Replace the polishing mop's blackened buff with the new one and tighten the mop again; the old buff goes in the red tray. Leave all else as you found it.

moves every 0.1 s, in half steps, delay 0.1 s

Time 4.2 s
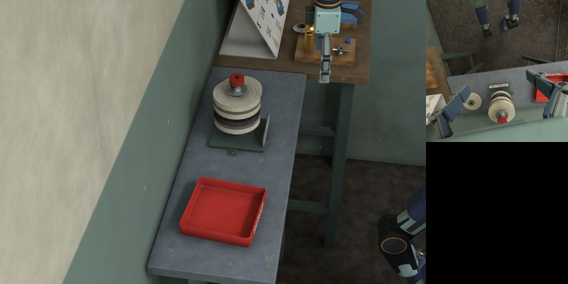C540 R559757630500600500495500400138e639663603

hold
B504497500
B512490500
B521483500
B524481500
B520484500
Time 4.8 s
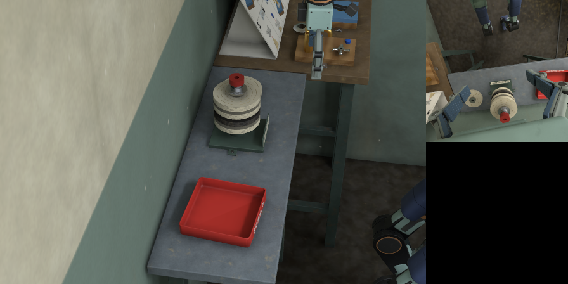C540 R551757637500600500495500400138e632663610

B510492500
hold
hold
hold
hold
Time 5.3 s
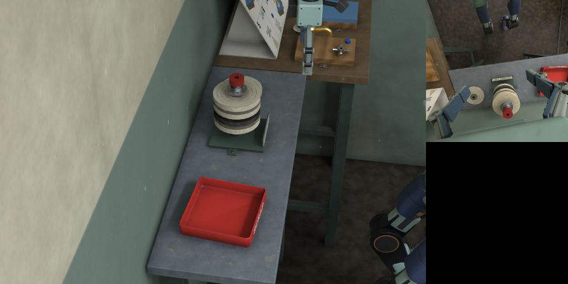C540 R549757639500600500495500400138e630663612

hold
R491500500500516500460
R479500501500532500460
R468502501500536500460
R461502502500538500460
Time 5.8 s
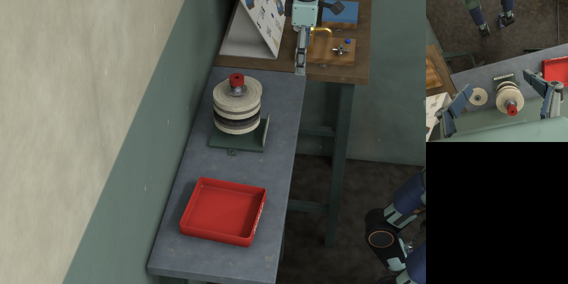C540 R545757639500600500476500403115e626664613

R454500501500538500460
R450500501500536500465
R447502502500536500500
R449502503502536501500
R447502502502538501500
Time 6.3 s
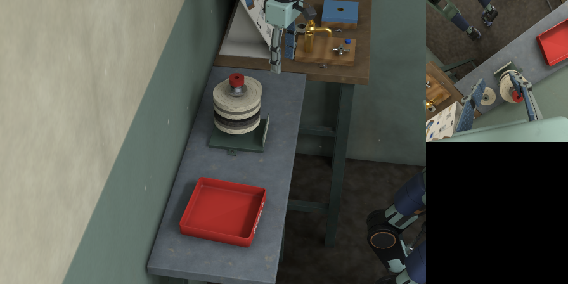C540 R531757639500600500443500418066e614668616

R448502500499536502500
R445502501499538502500
R447502502500538500500
R447500502502538501500
R450502501501536503500
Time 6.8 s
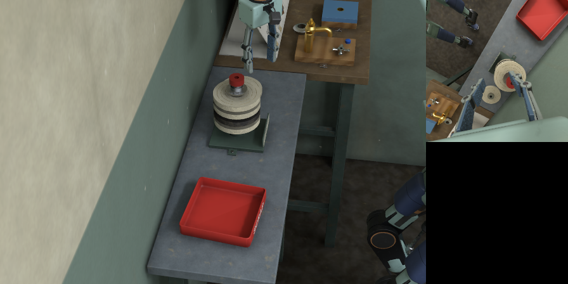C540 R518757639501600500419501441066e603673618

R454502501499536502500
R459502501500538500500
R466500500502536501500
R475500500502534501500
R488500501499520502500
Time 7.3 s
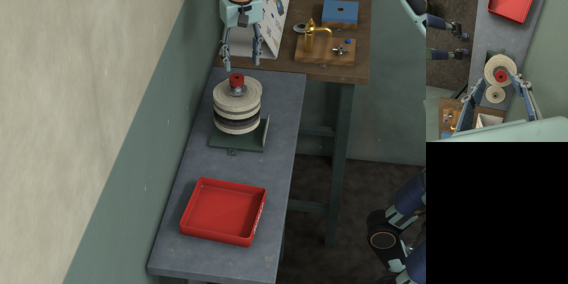C540 R506757639500600500403501475066e591681617

R497500501499506502500
R500498500
hold
R499504502500500500492
R496522507
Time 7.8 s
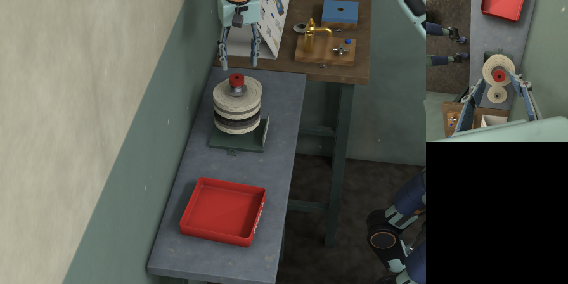C540 R506758639500600500402500478066e591681617

R491544513
R491556513
R494556511
R497544505
R501532503
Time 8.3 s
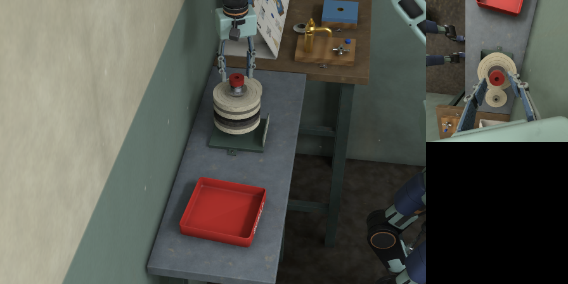C540 R504771642500600500402500478058e587684619

R500516500
hold
hold
R501500498500500500460
R500500500500500500460
R500498500500500500460
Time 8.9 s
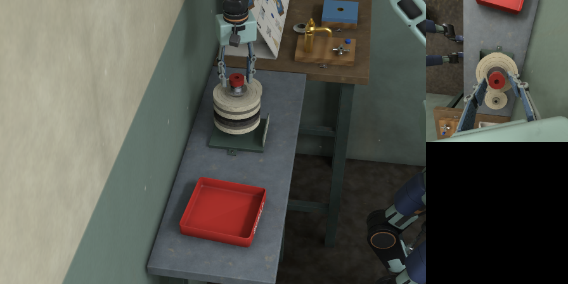C540 R504773642500600500402500478052e587684619

R500500500500500500460
R500500500500500500490
R500500500500500500490
R500500500500500500490
hold
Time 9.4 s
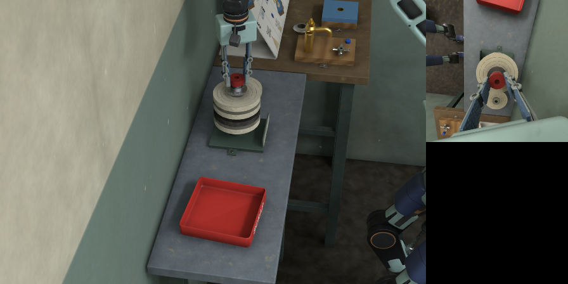C540 R504773642500600500402500478038e587684619

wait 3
R500500500500480500500
R500500500500458500500
R500500500500430500500
R500500500500410500500
R500500500500402500500
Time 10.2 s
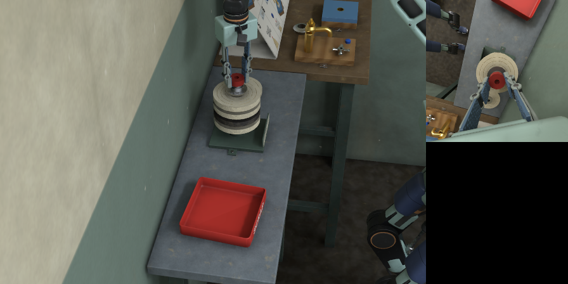C540 R504773642500600500418500443038e588684621

R500500500500400500500
R498500499498400499500
R498500499498402499500
R498500499500402500500
R498500499500404500500
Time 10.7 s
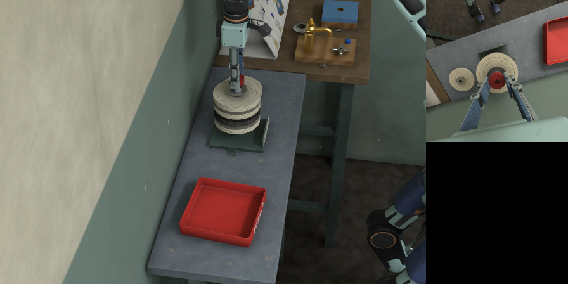C540 R504773642500600500498500400038e589684626

R498500499498404499500
R498500499498402499500
R498500499500402500500e504506527
R498500499500402500500
R499500497498402499500
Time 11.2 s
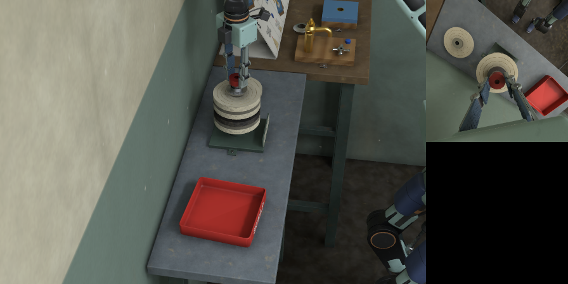C540 R504773642500600500578500438038e590685633

R499500497500400500500
R499500497500402500500
R499500497499402497500
R499500497501402498500
R499500497500402500500
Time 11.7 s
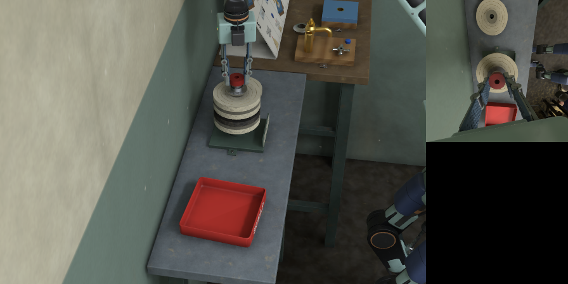C540 R504773642499600500596500527038e591687638

R499500497501404498500
R499500497501408498500
R499500497500442500500
hold
hold
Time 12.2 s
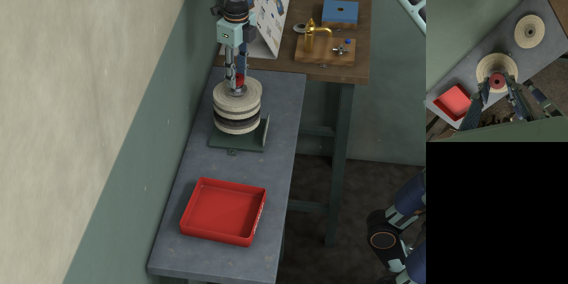C540 R504773642500600500555500584038e591689642

hold
R501500498501500498515
R501500498501506498500
R501500498500544500500
R500498500500584500500
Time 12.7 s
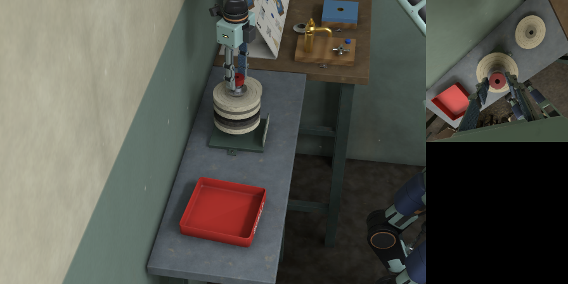C540 R504773642500600500565500576053e591688641

R500500500500602500500
R500500500500602500500
R502500501500602500500
R500500500501604498500
R500500500501602498500
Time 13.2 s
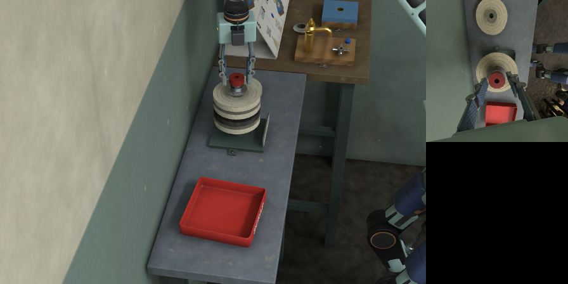C540 R504773642500600500600500499053e591686636

R500500500500604500500
R502500501500602500500e498496486
R500500500500604500500
R499500502500602500500
R500500500500602500500
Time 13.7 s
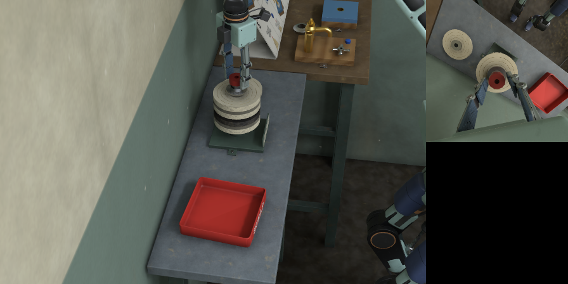C540 R504773642500600500554500416053e590685630

R500500500501602498500
R500500500501602498500
R498500499502602501500
R500500500502604501500
R500500500500602500500
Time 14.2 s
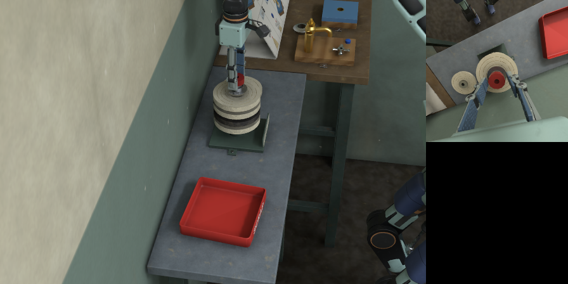C540 R504772642500600500460500408053e588684624

R500500500500602500500
R500500500500602500500
R500500500500604500500
R500500500502602501500
R500500500502602501500
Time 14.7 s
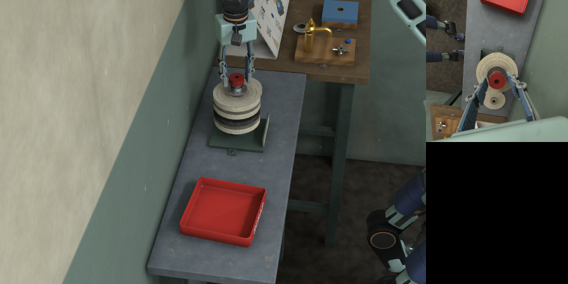C540 R504773642500600500402500483053e587684619

R501500498500602500500e496500487
R500502500500604500500
R499500502500602500500
R501500498500602500500
R500500500500602500500
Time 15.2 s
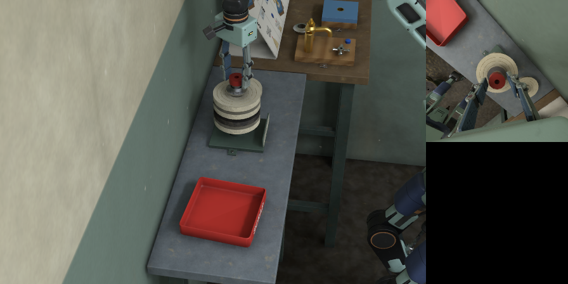C540 R504772642500600500438500579053e585685613

R500500500500596500473
R500500500500560500500
R502500501501514498500
R502500501500460500500
R500500500500416500500
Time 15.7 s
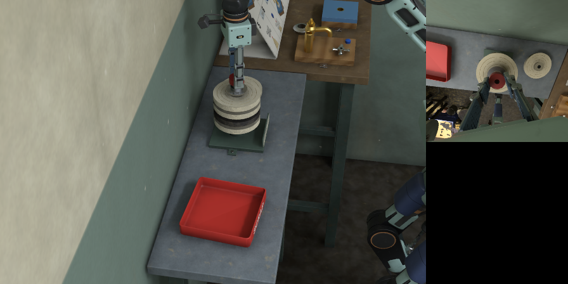C540 R504772642500600500474500597038e584686610

R500500500500398500500
R500500500500394500500
R500500500500396500500
R500500500500396500500
R500500500500398500500
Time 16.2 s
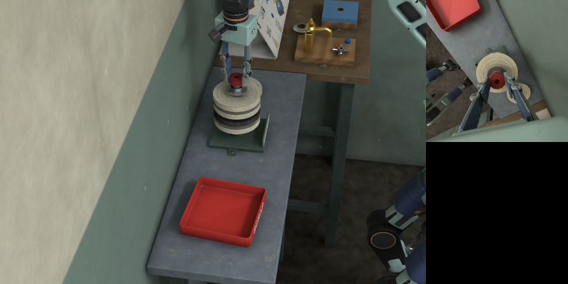C540 R504772642500600500403500525038e586684616

R500500500500398500500
R500500500500396500500
R500500500498398499500
R500500500498398499500
R500500500500396500500
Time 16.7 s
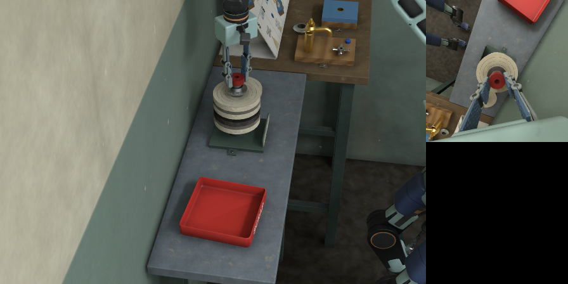C540 R504772642500600500425500434038e588684621

R500500500500398500500
R498500499498396499500e504506527
R498500499500396500500
R498500499500398500500
R498500499499396497500
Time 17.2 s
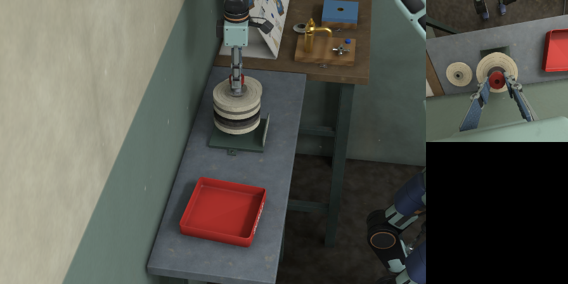C540 R504772642500600500514500401038e589684627

R498500499501398498500
R498500499500398500500
R498500499500398500500
R498500499500396500500
R499500497500396500500
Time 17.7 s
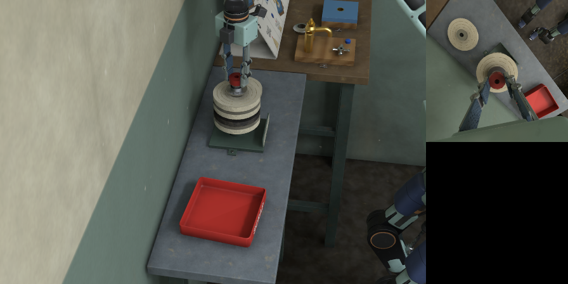C540 R504772642500600500585500447038e590685632

R499500497500396500500
R499500497500398500500
R499500497500398500500
R499500497500396500500e501512528
R499500497500398500500
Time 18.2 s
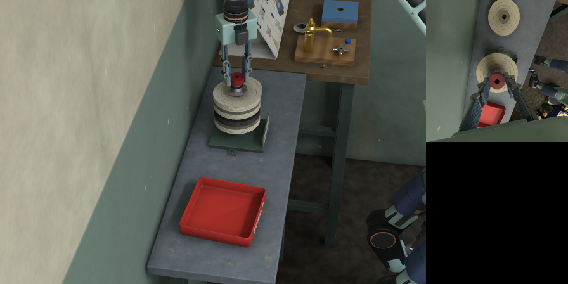C540 R504772642500600500586500550038e591688639

R499500497500404500500
R499500497500440500500
R499500497500480500500
hold
hold
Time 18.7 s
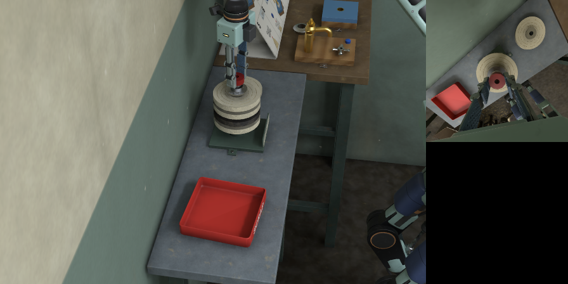C540 R504772642500600500555500584038e591689642

R499500497500500500515
R499500497500506500500
R501500498500544500500
R502500501500584500500
R501500503501602498500
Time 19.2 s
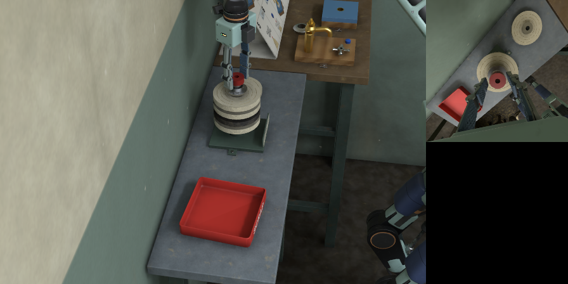C540 R504772642500600500578500563053e591688640

R500500500501604498500
R500500500500602500500
R500500500500604500500
R500500500500602500500
R500500500502602501500
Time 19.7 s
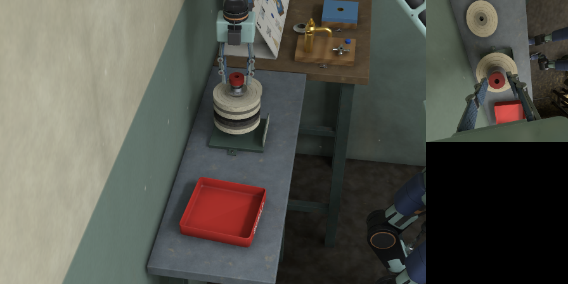C540 R504772642500600500595500470053e590686634

R500500500502604501500
R500500500500602500500
R500500500500602500500
R500500500500602500500
R500500500500604500500
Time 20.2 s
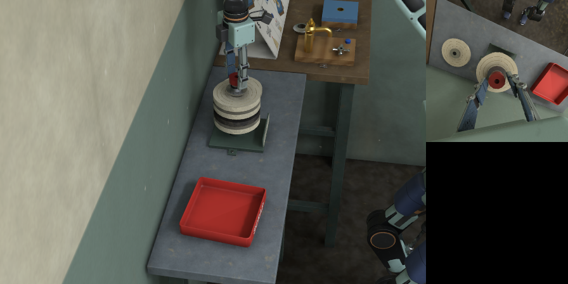C540 R504772642500600500527500404053e589685627

R500500500500602500500
R500500500500604500500e496498487
R500500500500602500500
R499500502500602500500
R500500500500602500500
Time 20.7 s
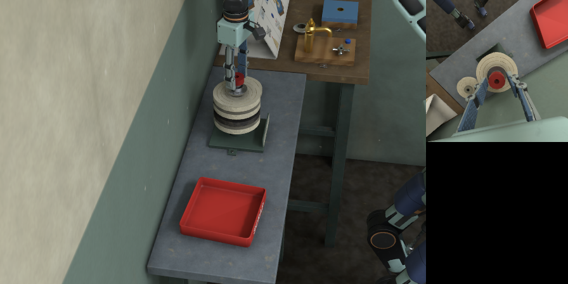C540 R504772642500600500435500424053e588684623

R500500500500602500500
R500500500500602500500
R500500500500604500500
R501500498501602498500
R502500501501602498500
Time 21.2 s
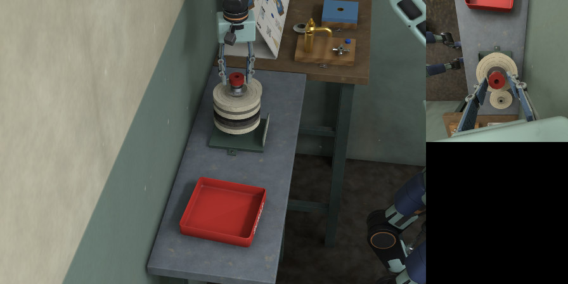C540 R504772642500600500400500502053e587684618

R500500500502604501500
R500500500502602501500
R500500500500602500500
R500502500500602500500
R500500500500594500473
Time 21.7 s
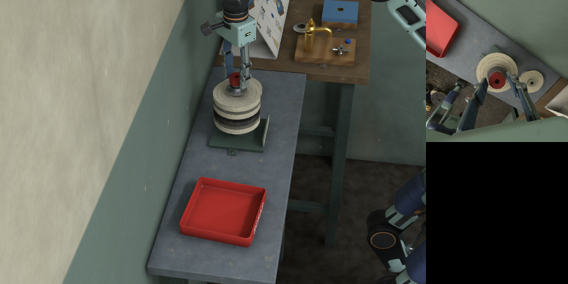C540 R504772642500600500455500589053e585685611

R500500500500558500500
R500500500500514500500
R500500500500460500500
R500500500500416500500
R500500500500398500500
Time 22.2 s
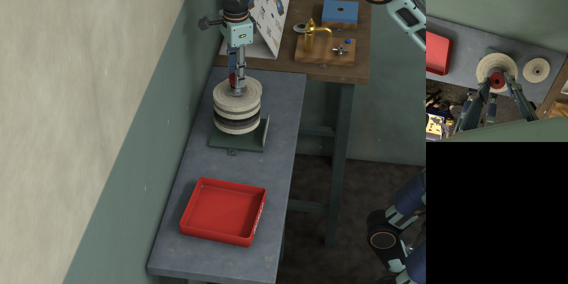C540 R504772642500600500450500586038e585685612

R500500500500396500500
R500500500500396500500e508496527
R500500500500398500500
R500500500500398500500
R500500500500398500500
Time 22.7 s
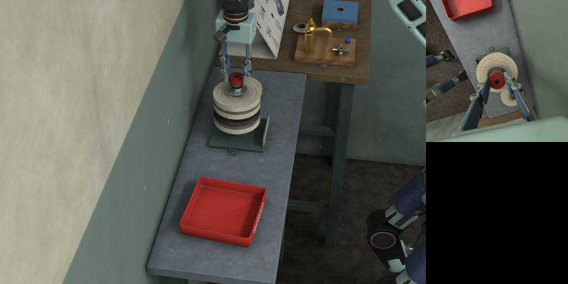C540 R504772642500600500400500507038e587684618

R500500500500396500500
R500500500500396500500
R500500500500394500500
R500500500498396499500
R500500500498398499500
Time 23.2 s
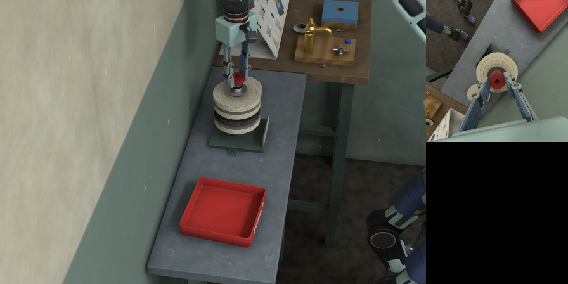C540 R504772642500600500432500426038e588684622

R498500499500398500500
R498500499500398500500
R498500499498398499500
R498500499500398500500
R498500499500398500500
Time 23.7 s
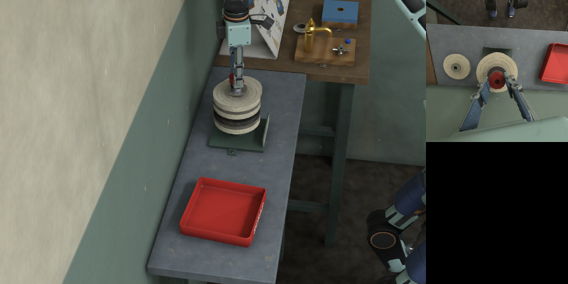C540 R504772642500600500523500403038e589684627

R498500499499396497500
R498500499500396500500
R498500499500396500500
R499500497501398498500
R499500497500396500500e502508526
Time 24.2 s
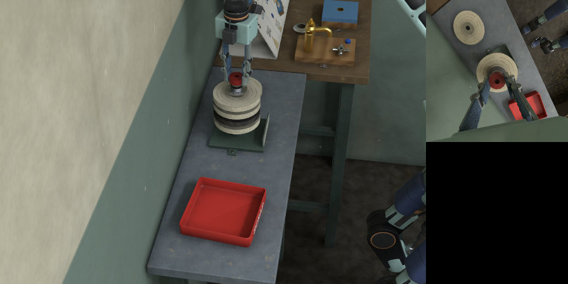C540 R504772642500600500594500466038e590685632

R499500497500398500500
R499500497500396500500
R499500497500396500500
R499500497500398500500
R499500497500404500500
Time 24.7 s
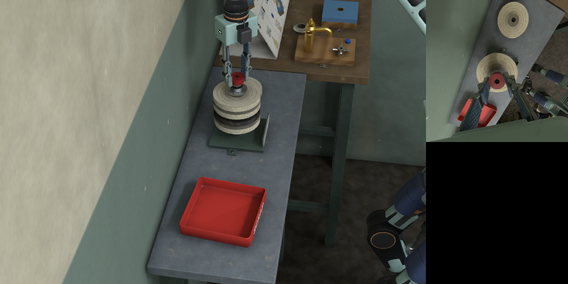C540 R504772642500600500581500558038e591687639

R499500497500438500500
hold
hold
hold
R499500497500500500515
R499500497500506500500
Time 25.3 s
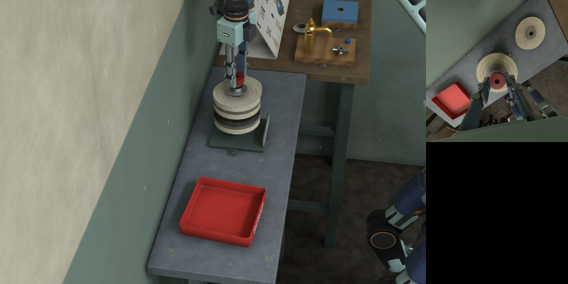C540 R504772642500600500554500584038e591689642

R501500498500544500500
R502500501501584498500
R500500500500600500500
R499500502500602500500
R502500501500604500500
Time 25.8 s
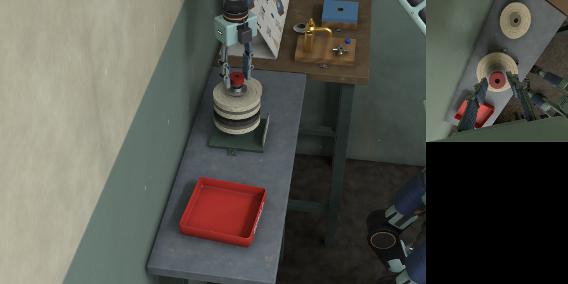C540 R504772642500600500589500547053e591687638

R500500500500604500500
R500500500500604500500
R500500500501602498500
R500500500501600498500e496498487
R500500500500600500500
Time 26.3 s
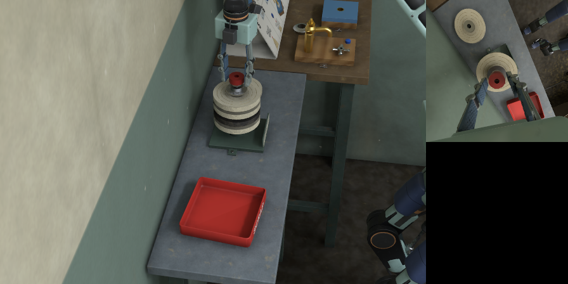C540 R504772642500600500582500443053e590685631

R501500503500604500500
R501500498500602500500
R500500500502604501500
R500500500502604501500
R500500500500604500500
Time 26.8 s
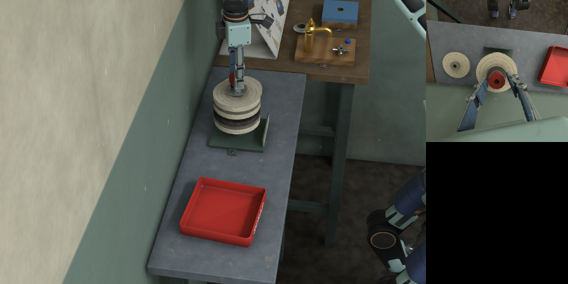C540 R504772642500600500498500400053e589684626

R500500500500602500500
R500500500500602500500
R500500500500602500500
R500500500500602500500
R500500500500602500500
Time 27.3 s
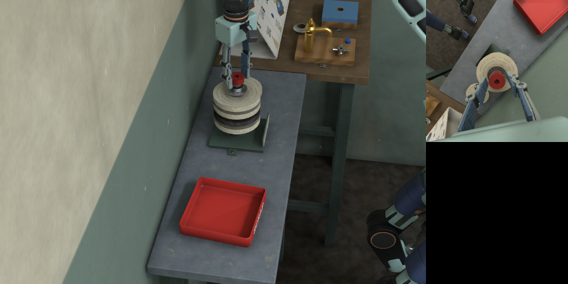C540 R504772642500600500416500446053e587684620

R500500500500602500500
R500500500500604500500
R500500500500604500500
R500500500503602499500
R500500500503604499500
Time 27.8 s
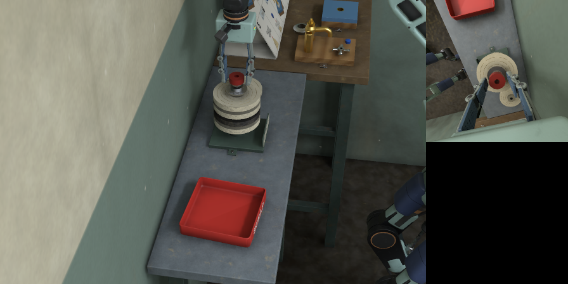C540 R504772642500600500409500540053e586684615

R500500500500602500500
R500500500500602500500
R500500500500594500473e497502489
R500502500500558500500
R501500503502514501500
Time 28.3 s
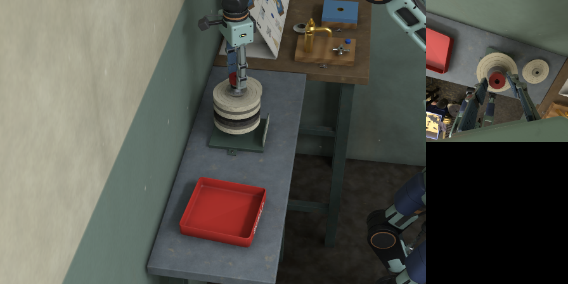C540 R504772642500600500476500597050e584685611

R500500500500460500500
R500500500500416500500
R500500500500400500500
R500500500500396500500
R500500500500396500500
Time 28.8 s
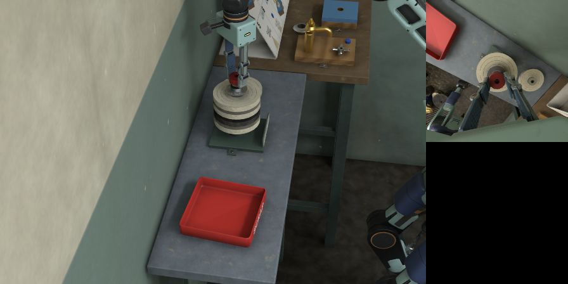C540 R504772642500600500427500569038e586684614

R500500500498394499500
R500500500498398499500
R500500500498398499500
R500500500498398499500
R500500500498398499500
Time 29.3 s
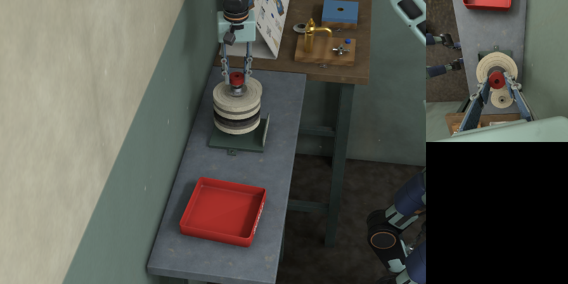C540 R504772642500600500403500477038e587684620

R500500500498396499500
R500500500499398497500
R501500498499398497500
R500500500499400497500
R500500500499396497500
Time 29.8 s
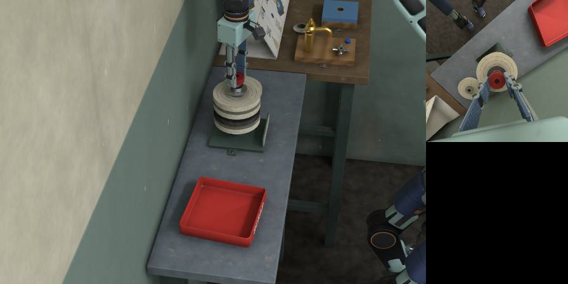C540 R504772642499600500464500407038e589684625

R500500500501394498500
R500500500501396498500
R500500500501398498500
R500500500501396498500
R500500500501396498500e502508526
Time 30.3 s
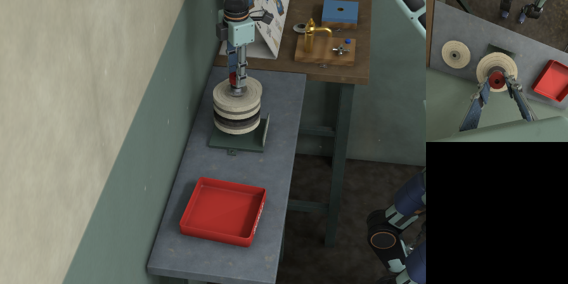C540 R504772642499600500550500414038e590684629

R500500500501398498500
R500500500500398500500
R500500500500396500500
R498500499500398500500
R498498499500398500500
